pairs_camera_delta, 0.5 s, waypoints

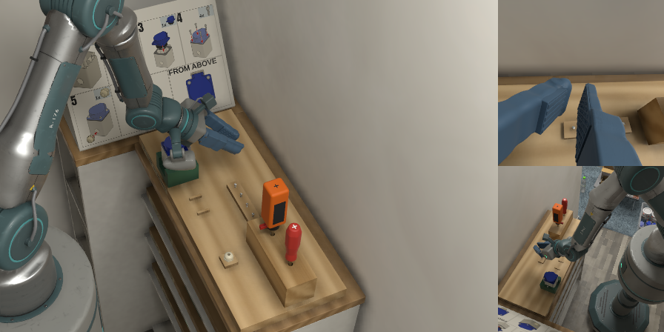R -30 -45 1836, 74 31 60, 14 80 -59, 12. Base. Camera 1503, 4 -67 -74

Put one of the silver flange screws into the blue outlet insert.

position x=+9 y=+76 z=+81 rotation rx=-5.3 ry=-2.7 rz=-28.7
